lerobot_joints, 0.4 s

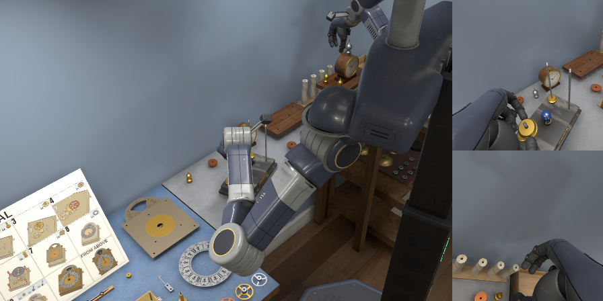R joints 85 50 -44 95 34 -90 11, 402 -575 1063, 0 0 -100, 79 -61 0, 37, tips 15 21 124, 23 72 125, 6 73 125, -10 41 66, -22 39 59. L joints 62 54 -98 117 51 -57 38, 407 56 983, -13 -35 -93, -91 41 -2, 16, tips 18 -25 107, 18 -67 108, 6 -45 63, -10 -43 56, -22 -42 51. Torso joints 660. Base. Camera -199 930 1889, 47 -61 -63, -82 -57 -7
{"right_j1.pos": 85.1, "right_j2.pos": 50.4, "right_j3.pos": -44.4, "right_j4.pos": 94.6, "right_j5.pos": 34.2, "right_j6.pos": -90.5, "right_j7.pos": 10.5, "right_grip.pos": 38, "right_thumb_x.pos": 14.8, "right_thumb_y.pos": 20.9, "right_thumb_z.pos": 123.9, "right_index_x.pos": 23.5, "right_index_y.pos": 72.3, "right_index_z.pos": 125.1, "right_middle_x.pos": 6.0, "right_middle_y.pos": 72.7, "right_middle_z.pos": 125.0, "right_ring_x.pos": -9.6, "right_ring_y.pos": 40.6, "right_ring_z.pos": 65.8, "right_little_x.pos": -21.7, "right_little_y.pos": 39.3, "right_little_z.pos": 59.3, "left_j1.pos": 62.2, "left_j2.pos": 53.9, "left_j3.pos": -97.8, "left_j4.pos": 116.9, "left_j5.pos": 50.7, "left_j6.pos": -56.6, "left_j7.pos": 38.0, "left_grip.pos": 17, "left_thumb_x.pos": 17.6, "left_thumb_y.pos": -24.8, "left_thumb_z.pos": 106.9, "left_index_x.pos": 17.9, "left_index_y.pos": -66.8, "left_index_z.pos": 108.0, "left_middle_x.pos": 6.3, "left_middle_y.pos": -45.0, "left_middle_z.pos": 63.1, "left_ring_x.pos": -10.0, "left_ring_y.pos": -42.6, "left_ring_z.pos": 55.8, "left_little_x.pos": -21.7, "left_little_y.pos": -41.6, "left_little_z.pos": 51.0, "t1.pos": 660.4, "forward.pos": 0.0, "left.pos": 0.0, "turn_left.pos": 0.0}

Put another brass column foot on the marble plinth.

{"right_j1.pos": 85.1, "right_j2.pos": 50.3, "right_j3.pos": -44.4, "right_j4.pos": 94.6, "right_j5.pos": 34.1, "right_j6.pos": -90.3, "right_j7.pos": 10.5, "right_grip.pos": 39, "right_thumb_x.pos": 14.7, "right_thumb_y.pos": 21.0, "right_thumb_z.pos": 123.9, "right_index_x.pos": 23.4, "right_index_y.pos": 71.8, "right_index_z.pos": 125.0, "right_middle_x.pos": 6.0, "right_middle_y.pos": 72.1, "right_middle_z.pos": 124.9, "right_ring_x.pos": -9.7, "right_ring_y.pos": 40.2, "right_ring_z.pos": 65.6, "right_little_x.pos": -21.5, "right_little_y.pos": 39.3, "right_little_z.pos": 59.3, "left_j1.pos": 65.8, "left_j2.pos": 49.3, "left_j3.pos": -106.1, "left_j4.pos": 111.4, "left_j5.pos": 45.9, "left_j6.pos": -49.2, "left_j7.pos": 34.1, "left_grip.pos": 1, "left_thumb_x.pos": 17.4, "left_thumb_y.pos": -31.3, "left_thumb_z.pos": 103.9, "left_index_x.pos": 18.7, "left_index_y.pos": -58.5, "left_index_z.pos": 104.7, "left_middle_x.pos": 6.3, "left_middle_y.pos": -44.5, "left_middle_z.pos": 63.4, "left_ring_x.pos": -10.1, "left_ring_y.pos": -42.8, "left_ring_z.pos": 55.5, "left_little_x.pos": -21.4, "left_little_y.pos": -41.5, "left_little_z.pos": 51.0, "t1.pos": 661.2, "forward.pos": 0.2, "left.pos": 0.0, "turn_left.pos": 0.0}
